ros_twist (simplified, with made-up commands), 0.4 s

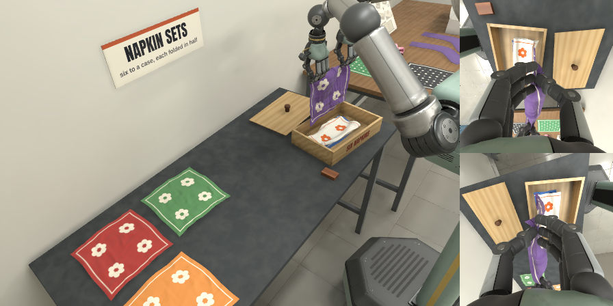R 575 -93 306, 0 0 -100, -100 0 0, 0, tips 0 -8 144, 23 7 146, 0 10 146, -23 7 146. L 577 97 307, 0 -1 -100, 100 0 0, 0, tips 0 8 144, 23 -7 146, 0 -9 146, -23 -6 145. Base. Camera -167 1051 934, 63 -44 -64, -62 -78 -9

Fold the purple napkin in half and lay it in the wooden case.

right_twist: {linear: {x: 0.017, y: 0.001, z: -0.078}, angular: {x: 0.00, y: 0.00, z: 0.00}}
right_gripper: {position: 0.000}
right_thumb: {thumb_x: 0.000, thumb_y: 0.000, thumb_z: 0.000}
right_index: {index_x: 0.000, index_y: 0.000, index_z: 0.000}
right_middle: {middle_x: 0.000, middle_y: 0.000, middle_z: 0.000}
right_ring: {ring_x: 0.000, ring_y: 0.000, ring_z: 0.000}
left_twist: {linear: {x: 0.017, y: 0.004, z: -0.078}, angular: {x: 0.00, y: 0.00, z: 0.00}}
left_gripper: {position: 0.000}
left_thumb: {thumb_x: 0.000, thumb_y: 0.000, thumb_z: 0.000}
left_index: {index_x: 0.000, index_y: 0.000, index_z: 0.000}
left_middle: {middle_x: 0.000, middle_y: 0.000, middle_z: 0.000}
left_ring: {ring_x: 0.000, ring_y: 0.000, ring_z: 0.000}
cmd_vel: {linear: {x: 0.000, y: 0.000}, angular: {z: 0.000}}
